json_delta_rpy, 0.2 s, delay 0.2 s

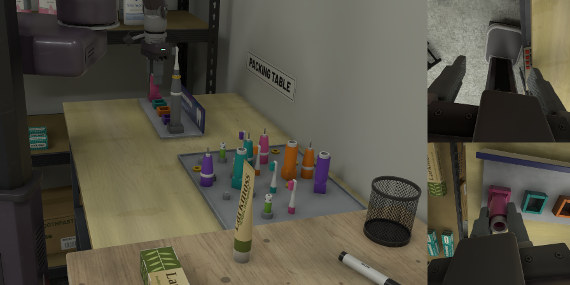R 539 -260 82, 1 0 -100, -77 -64 -1, 26. L 335 103 326, 0 0 -100, 0 -100 0, 94. Base. Camera -1050 -503 549, 92 3 -39, 5 -100 5

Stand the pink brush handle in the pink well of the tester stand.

{"right": {"position": {"x": -0.1, "y": 0.1, "z": -0.3}, "rotation": {"roll": -0.1, "pitch": -0.1, "yaw": 0.0}, "grip": 0.45}}
